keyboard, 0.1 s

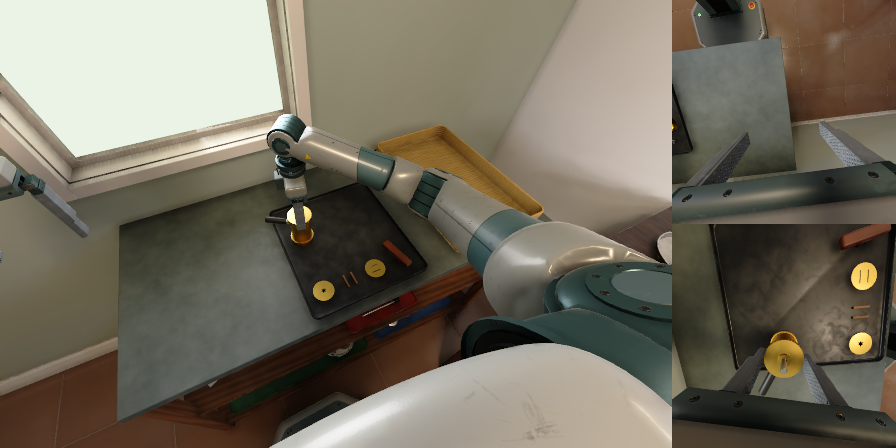R -103 617 519, 0 100 0, 21 0 -98, 68. L -557 441 304, 0 100 0, -90 0 -43, 128. Base. Head -26 52. Camera 730, 0 79 62, 100 0 0

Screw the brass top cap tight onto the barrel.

R> x10
